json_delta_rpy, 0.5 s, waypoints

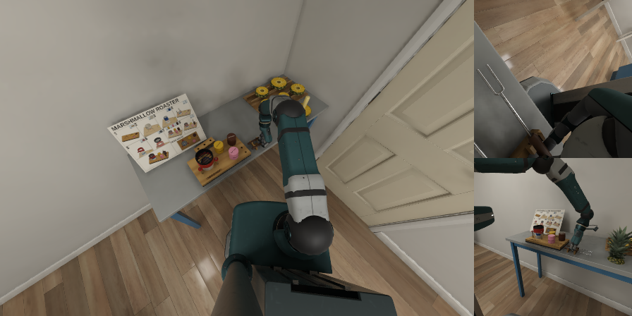R 584 88 889, -2 38 -92, -74 -62 -24, 2, tips 15 34 125, 16 59 126, 6 43 74. Base. Camera 5 179 1722, 48 5 -87, 10 -100 0

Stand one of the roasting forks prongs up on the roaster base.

{"arm": {"position": {"x": 0.1, "y": 0.1, "z": 13.9}, "rotation": {"roll": -0.1, "pitch": 0.0, "yaw": 0.1}, "grip": 0.00, "thumb": {"thumb_x": 1.0, "thumb_y": 10.1, "thumb_z": -3.0}, "index": {"index_x": 1.8, "index_y": -11.1, "index_z": -4.0}, "middle": {"middle_x": 0.0, "middle_y": 0.1, "middle_z": -4.7}}, "base": {"forward": -0.2, "left": 0.0, "turn_left": 0.0}}
